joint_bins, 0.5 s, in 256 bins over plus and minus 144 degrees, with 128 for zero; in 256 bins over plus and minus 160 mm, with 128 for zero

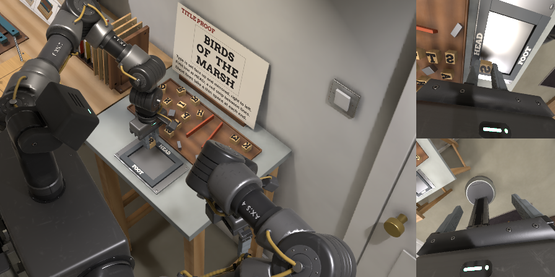R joints 131 31 -89 137 -77 40 -159, 343 -178 1259, 0 0 -100, 0 -100 0, 110. L joints 90 51 -122 113 -60 -12 -108, 422 363 899, 0 0 -100, -97 -24 0, 25. Torso joints 835. Camera -18 -676 2347, 33 52 -79, 86 -51 1

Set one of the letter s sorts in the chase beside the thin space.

128 128 128 128 128 128 128 255 126 128 128 126 130 128 126 0 128
